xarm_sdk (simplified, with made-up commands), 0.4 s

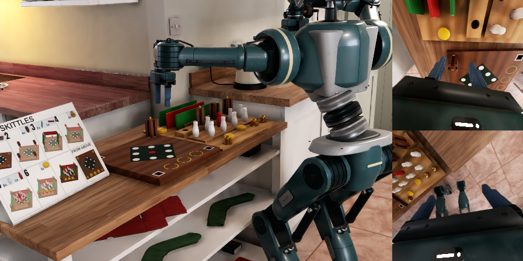R 389 -150 1049, 0 0 -100, 0 -100 0, 110. L 478 425 885, -1 8 -100, -98 -20 0, 54. Base. Camera -1104 1080 1295, 85 -43 -30, -46 -89 -4
right.set_servo_cartesian([389.0, -150.0, 1048.5, -180.0, 0.0, -0.1])
right.set_gripper_position(850)
left.set_servo_cartesian([478.4, 425.4, 884.9, -179.8, 4.8, -78.5])
left.set_gripper_position(414)
base.move(0.0, 0.0, 0.0)

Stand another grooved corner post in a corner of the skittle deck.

right.set_servo_cartesian([389.0, -149.9, 1048.5, -180.0, 0.0, 0.0])
left.set_servo_cartesian([486.8, 347.2, 887.3, -180.1, 9.6, -94.6])
